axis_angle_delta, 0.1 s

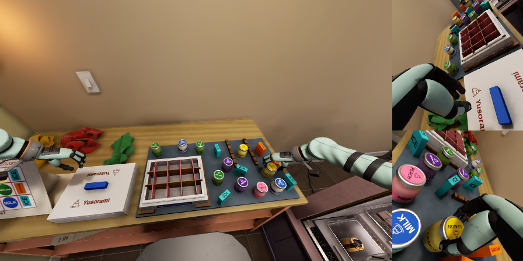R 388 -403 96, 0 0 -100, 52 85 0, 42, tips 13 12 105, 18 66 105, 3 67 105. L 411 415 204, 0 0 -100, -42 91 0, 15, tips 13 -25 104, 18 -53 106, 3 -54 105. Base. Camera 101 -10 646, 72 -8 -69, -10 -99 0

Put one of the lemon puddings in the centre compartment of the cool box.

right position: 0.0 0.9 3.5; rotation: 0.00 0.16 0.99 1.8; gripper: 2.7; thumb: 0.1 2.2 -0.5; index: -0.1 -1.6 -0.3; middle: 0.0 -0.9 -0.2
left position: 0.0 0.0 0.0; gripper: 1.5; thumb: 0.0 0.1 0.0; index: 0.0 -0.1 0.0; middle: -0.1 0.0 0.0
base: 0.0 0.0 0.0
